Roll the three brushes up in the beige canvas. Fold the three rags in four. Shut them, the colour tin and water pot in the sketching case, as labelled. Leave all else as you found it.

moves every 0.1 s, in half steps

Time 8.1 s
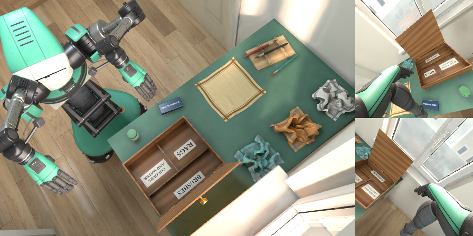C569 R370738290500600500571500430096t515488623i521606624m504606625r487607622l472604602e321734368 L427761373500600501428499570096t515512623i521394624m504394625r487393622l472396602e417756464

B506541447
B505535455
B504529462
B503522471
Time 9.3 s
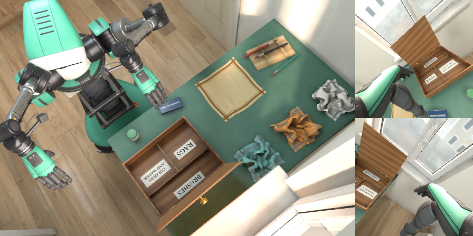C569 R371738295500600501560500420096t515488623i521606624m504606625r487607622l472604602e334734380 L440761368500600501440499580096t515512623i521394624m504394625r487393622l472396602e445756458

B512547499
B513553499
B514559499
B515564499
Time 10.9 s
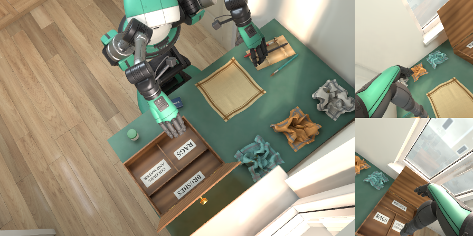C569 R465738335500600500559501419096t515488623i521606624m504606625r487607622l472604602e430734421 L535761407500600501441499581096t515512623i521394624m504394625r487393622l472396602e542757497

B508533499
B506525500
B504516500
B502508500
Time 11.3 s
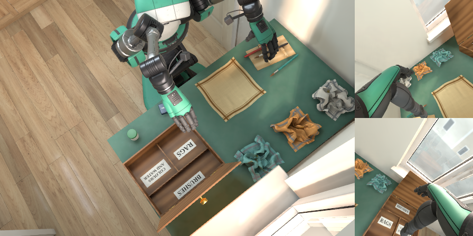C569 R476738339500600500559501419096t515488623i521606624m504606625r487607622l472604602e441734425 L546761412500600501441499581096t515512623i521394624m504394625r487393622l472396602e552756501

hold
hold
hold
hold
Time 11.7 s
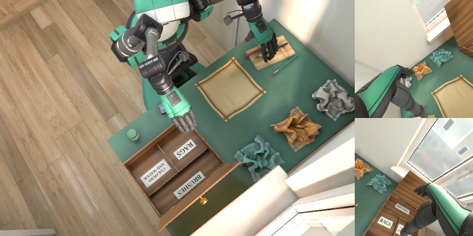C569 R475738339500600501559500419096t515488623i521606624m504606625r487607622l472604602e441734425 L545761411500600501441499581096t515512623i521394624m504394625r487393622l472396602e553756501

hold
R499496502 L499496502
R497488503e499492502 L498488501e501496498
R495474503e497480503 L495476503e499488496
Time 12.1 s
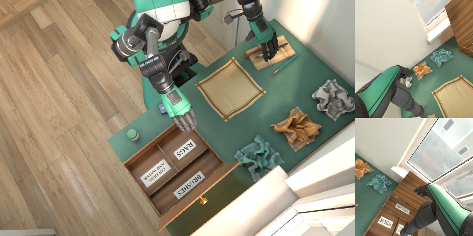C569 R475737339500600501559501419096t515488623i521606624m504606625r487607622l472604602e441734425 L546760411500600501441499581096t515512623i521394624m504394625r487393622l472396602e553756501

R495462505498500499500e497468503 L496462505498500499500e499476498
R496454505e498464499 L496454505e494466498
R499448504e497462495 L499448504e492460498
R500440500e491458487 L500442500e488452497
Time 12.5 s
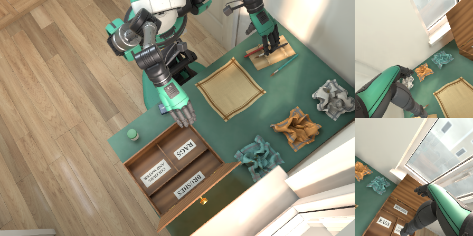C569 R474726340500600500559500419096t515488623i521606624m504606625r487607622l472604602e440727425 L545749412500600500441500581096t515512623i521394624m504394625r487393622l472396602e552750500

R498446499e489456489 L500446500e488450499
R498452499501500498500e491458495 L498454499e489454503
R500458500e492460498 L500458500e491456504
R501456498e489460495 L500456500e491456502
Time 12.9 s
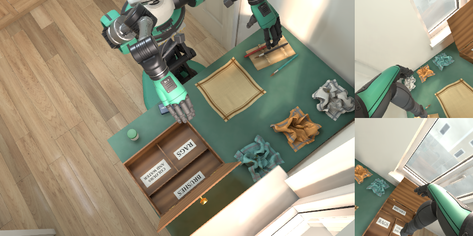C569 R474716340501600500559499419096t515488623i521606624m504606625r487607622l472604602e438718423 L545739412500600500441500581096t515512623i521394624m504394625r487393622l472396602e549740501

R501456498e488460492 L500456500e491456502
R501454498e488460492 L501454498e491456502
R500456500e487458494 L501456498e491454504
R500458500e489460495 L500458500e491456504
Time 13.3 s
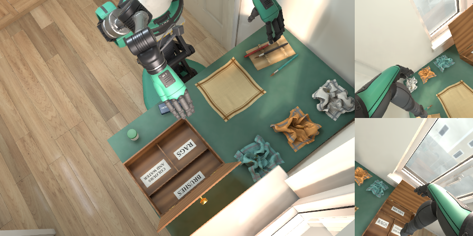C569 R474707340501600500559500419096t515488623i521606624m504606625r487607622l472604602e435709421 L545730412500600500441500581096t515512623i521394624m504394625r487393622l472396602e547730501

R500460500e488462492 L500460500e493458502
R501462498e488464492 L500462500e493462502
R501462498e486464490 L501462498e494462500
R502464499e488466492 L501464498e494462500
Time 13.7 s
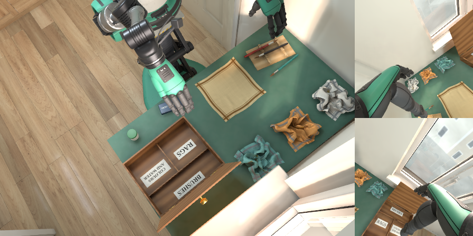C569 R474700340501600500559500419096t515488623i521606624m504606625r487607622l472604602e432702420 L545723412500600500441500581096t515512623i521394624m504394625r487393622l472396602e546722501

R501462498e486466490 L502464501e494462500
R501464498e488466490 L502464501e496464501
R501462498e485464487 L500460500e494462498
R502462499e483464485 L501462498e494462498
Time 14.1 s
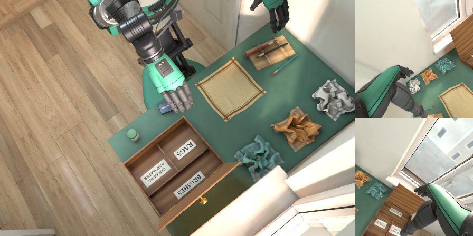C569 R475691339501600500559500419096t515488623i521606624m504606625r487607622l472604602e429695417 L545714412500600500441500581096t515512623i521394624m504394625r487393622l472396602e545714501

R501462498e481466484 L501464498e494462498
R501470498502500501500e490468491 L501470498502500501500e496466499
R501478498e510468509 L501478498e499470502
Re514478510 L502488499e502484501
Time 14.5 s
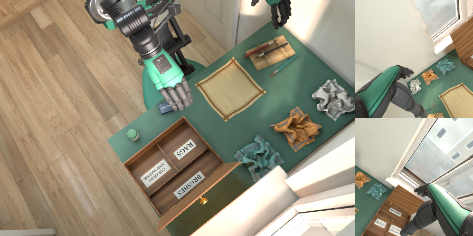C569 R475686339500600501559500419096t515488623i521606624m504606625r487607622l472604602e428688416 L545708411500600501441499581096t515512623i521394624m504394625r487393622l472396602e544707501

hold
R502504501
hold
hold
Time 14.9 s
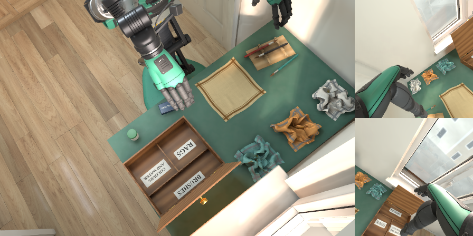C569 R475686339500600501559501419096t515488623i521606624m504606625r487607622l472604602e429687417 L546709411500600501441499581096t515512623i521394624m504394625r487393622l472396602e544707501

hold
hold
R496500499500502500500 L499498502
R493504494502504501500
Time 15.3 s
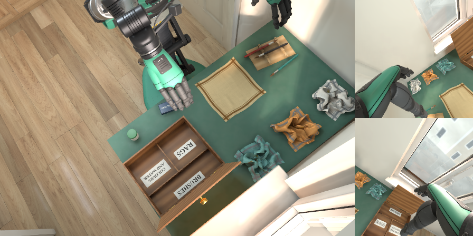C569 R475686339500600501558500419096t515488623i521606624m504606625r487607622l472604602e429687417 L546709411500600501441499581096t515512623i521394624m504394625r487393622l472396602e544707501

R489510489504504499500
R483514485504506499500
R476518481507508498500
R472520480507512498500e507514491
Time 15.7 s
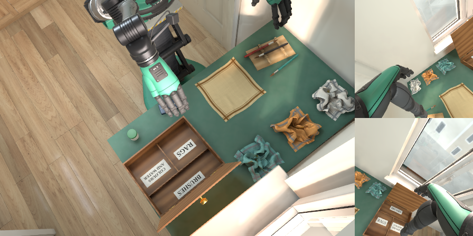C569 R471690335501600505554504416096t515488623i521606624m504606625r487607622l472604602e429688416 L546709411500600501441499581096t515512623i521394624m504394625r487393622l472396602e544707501

R467524476509514496500e505518489
R465526476509514496500e507520490
R458526472507516496500e506518487
R454526473507518496500e508520488
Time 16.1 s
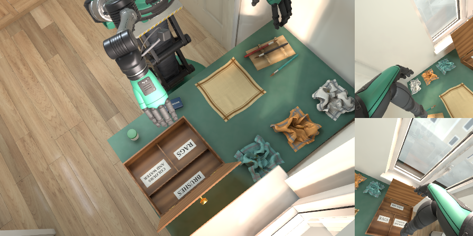C569 R465694331505599510546507411096t515488623i521606624m504606625r487607622l472604602e430692413 L546709411500600501441499581096t515512623i521394624m504394625r487393622l472396602e544707501

R450526472508518494500e504522487
R445522472507520491500e506524485
R443518474502520492500e508528486
R444512478500522492500e510530486
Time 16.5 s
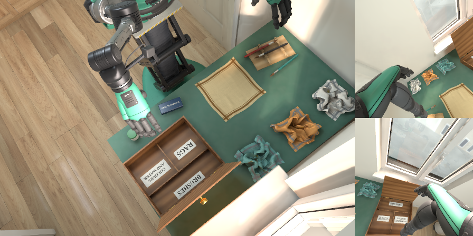C569 R454699325511599513533508406096t515488623i521606624m504606625r487607622l472604602e432697410 L546709411500600501441499581096t515512623i521394624m504394625r487393622l472396602e544707501

R445508483498522491500e511532484
R445500487494520492500e511534482
R449492490490518493500e509538482
R455484498487516494500e509540484
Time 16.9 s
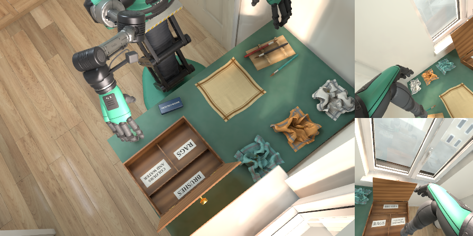C569 R443700322519598506520503402096t515488623i521606624m504606625r487607622l472604602e434704407 L546709411500600501441499581096t515512623i521394624m504394625r487393622l472396602e544707501

R463478506483512495500e511544484
R472484513479504507500e512554487
R480510521476492528500e522570489
R487544525479476554500e527586493
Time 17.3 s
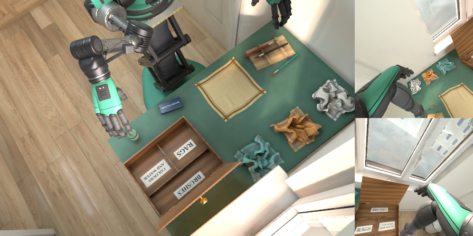C569 R436699324508599489520488403096t515488623i521606624m504606625r487607622l472604602e437715404 L545709411500600501441499581096t515512623i521394624m504394625r487393622l472396602e544707501

R493564527485466570500e527586501
R492574529493460579500e521590506
R493572531496458582500
R494568536500454583500
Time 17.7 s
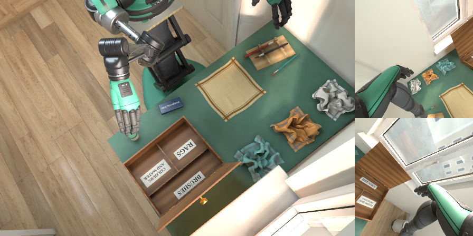C569 R433711329465591479547498412096t515488623i521606624m504606625r487607622l472604602e442734405 L546709411500600501441499581096t515512623i521394624m504394625r487393622l472396602e544707501

R498564539504452584500
R498562537505452586500
R494560528505456595500
R487556509503460609500e482606526
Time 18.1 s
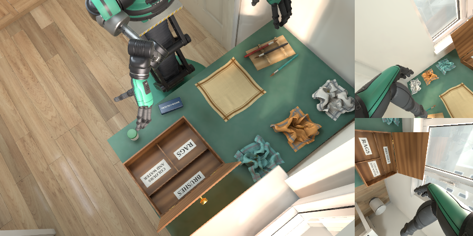C569 R431723336427557462564536432096t515488623i521606624m504606625r487607622l472604602e443754410 L546709411500600501441499581096t515512623i521394624m504394625r487393622l472396602e544707501

R484548491501466623500e468610526
R490532483498470634500e455610529
R500494484487476637500e444604530
R507446490469484628500e443584528
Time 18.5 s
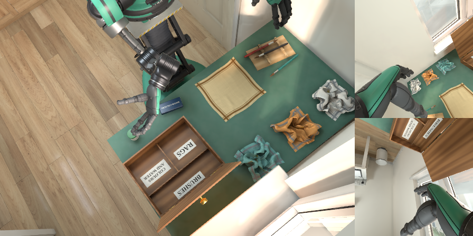C569 R430724332424469443514578438096t515488623i521606624m504606625r487607622l472604602e434777416 L546709411500600501441499581096t515512623i521394624m504394625r487393622l472396602e544707501

R513406504453488609500e447564519
R525386522447490595500e455546514
R543386541446492589500e458538511
R563396557448494589500e458534509
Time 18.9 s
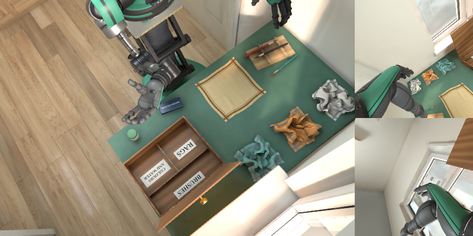C569 R438700338470413462475546415096t515488623i521606624m504606625r487607622l472604602e425787420 L545708411500600501441499581096t515512623i521394624m504394625r487393622l472396602e544707501

R581418568452496592500e456534511
R599442575453496593500e456532511
R612468583455498593500e454528510
R620498585457498594500e453526512
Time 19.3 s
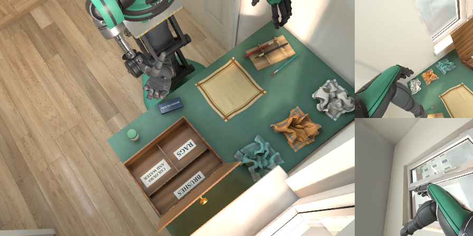C569 R463690356534406492463495407096t515488623i521606624m504606625r487607622l472604602e416794422 L546709411500600501441499581096t515512623i521394624m504394625r487393622l472396602e544707501

R622526586459500595500e453524512
R621552581460500593500e453522512
R614578577462500591500e456520511
R601600570465502590500e454518510
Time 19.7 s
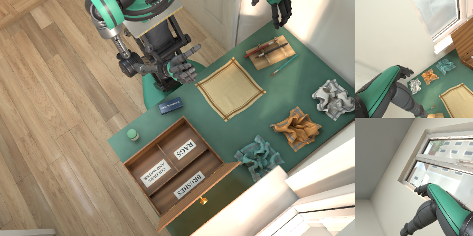C569 R486702371580441511479456413096t515488623i521606624m504606625r487607622l472604602e407798426 L546709411500600501441499581096t515512623i521394624m504394625r487393622l472396602e544707501

R584618563465502588500e454516510
R567630556468502587500
R551640547471500583500
R532644540474500580500e459510507
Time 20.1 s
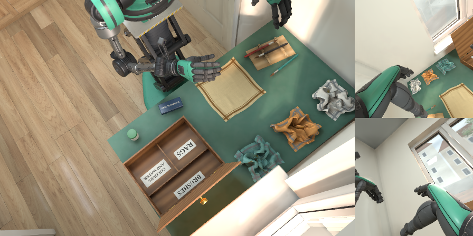C569 R503735385598508517518434427096t515488623i521606624m504606625r487607622l472604602e399802429 L546709411500600501441499581096t515512623i521394624m504394625r487393622l472396602e544707501

R514644533476500578500e464508511
R496642528477500575500e467508514
R483636524478500571500e466504511
R471630521481500567500e468504510
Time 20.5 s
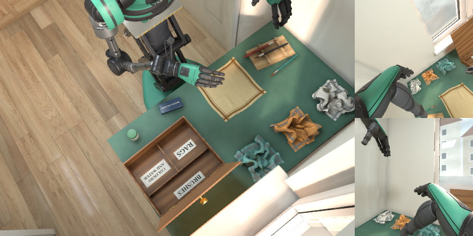C569 R502763390584553513548439436096t515488623i521606624m504606625r487607622l472604602e391804432 L546709411500600501441499581096t515512623i521394624m504394625r487393622l472396602e544707501

R460618518484500564500e471502508
R452608516488498559500e473502509
R446596514489498555500e475502508
R443586511492500552500e478502506
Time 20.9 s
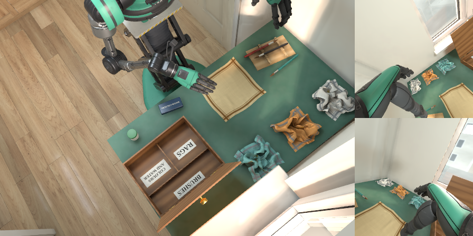C569 R492787393554584507570459442096t515488623i521606624m504606625r487607622l472604602e385804434 L546709411500600501441499581096t515512623i521394624m504394625r487393622l472396602e544707501

R441576511493500548500e479500507
R443564509494500544500e482500505
R445554510495498540500e484498506
R447546510494498536500e484500504
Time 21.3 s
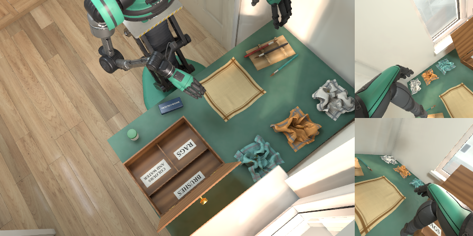C569 R477803396523597502581482444096t515488623i521606624m504606625r487607622l472604602e381804436 L546708411500600501441499581096t515512623i521394624m504394625r487393622l472396602e544707501

R452538509496500530500e486500505
R459532507497500526500e489500503
R465522505498500522500e493498502
R472518505499500518500e494498500
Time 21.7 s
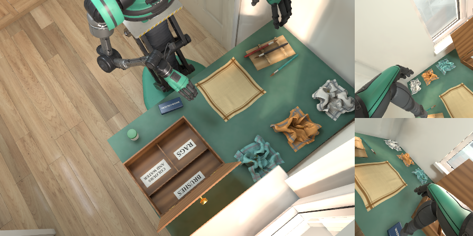C569 R469809397507600500583494444096t515488623i521606624m504606625r487607622l472604602e378804437 L546708411500600501441499581096t515512623i521394624m504394625r487393622l472396602e544707501

R478512504501500513500e496500501
R485508502500500508500
hold
R498500501
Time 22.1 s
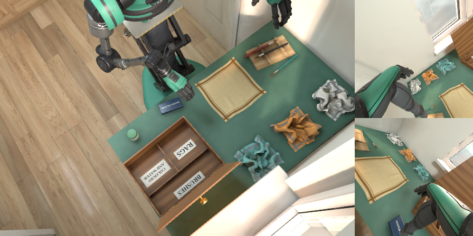C569 R465811398500600500583500444096t515488623i521606624m504606625r487607622l472604602e377804437 L546709411500600501441499581096t515512623i521394624m504394625r487393622l472396602e544707501

hold
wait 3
L497502497498500501500
L492504492496502505500
L485508486493506510500
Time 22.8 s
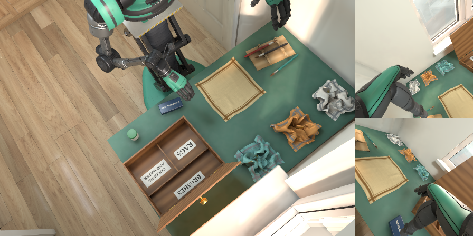C569 R465811398500600500583500444096t515488623i521606624m504606625r487607622l472604602e377804437 L544709410497600499442499581096t515512623i521394624m504394625r487393622l472396602e544707501

L479510480489508516500
L472512474484508520500
L465510470480508526500e510532494
L461510468479510531500e511540491
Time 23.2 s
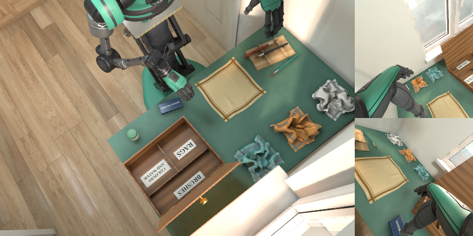C569 R465811398500600500583500444096t515488623i521606624m504606625r487607622l472604602e377804437 L537711404481598488447500585096t515512623i521394624m504394625r487393622l472396602e546712500

L455506467475512537500e512546495
L453500468472510542500e512548501
L452492472470508550500e512552501
Re502500499 L454484477470508556500e510558501
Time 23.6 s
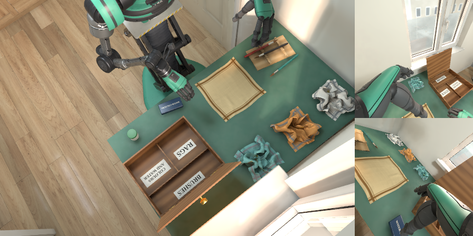C569 R465811398500600500583500444096t515488623i521606624m504606625r487607622l472604602e377805437 L528711398455586475452501588096t515512623i521394624m504394625r487393622l472396602e548722500

L461472483466508561500e510562503
R500500500 L472462490465504567500e509564511
L485452500465502573500e506570514
L503442511464500577500e503574518
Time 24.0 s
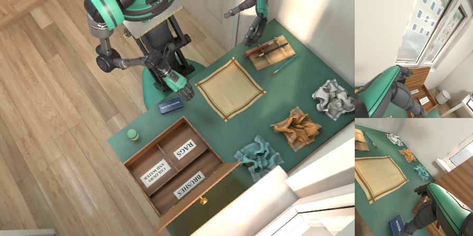C569 R465811398500600500583500444096t515488623i521606624m504606625r487607622l472604602e377804437 L520700395419542459455500589096t515512623i521394624m504394625r487393622l472396602e550735501

L525434522465498582500e500576523
L547432534466498586500e497576526
L566430547464498592500e493578533
L583432560465500604500e489578539
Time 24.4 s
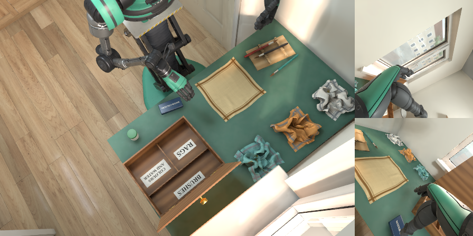C569 R465811398500600500583500444096t515488623i521606624m504606625r487607622l472604602e377804437 L528685401412486454455495589096t515512623i521394624m504394625r487393622l472396602e549750507

L592436573468508622500e484578537
L595448578475526643500e476580528
L587466570478548654500e470576517
L575494550480564654500e467568505
